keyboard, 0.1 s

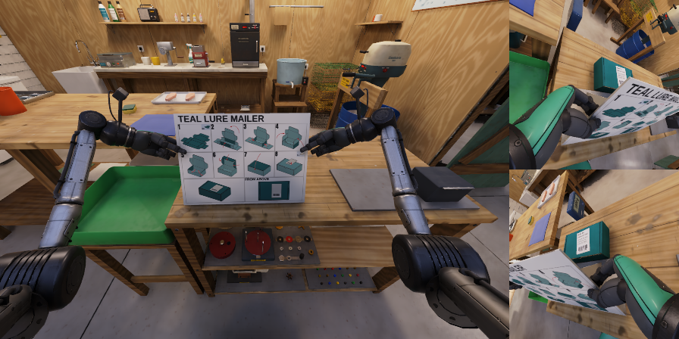R 158 297 476, -90 36 -25, -4 50 86, 0, tips 13 39 124, 22 50 125, 6 52 124, -10 43 56, -22 42 51. L -226 297 460, 91 37 -18, 3 -51 -86, 0, tips 14 -40 123, 24 -51 124, 7 -53 124, -11 -43 56, -22 -42 51. Base. Head -2 32. Camera 476, 0 63 78, 100 0 0

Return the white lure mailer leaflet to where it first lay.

R> f4 L> f4
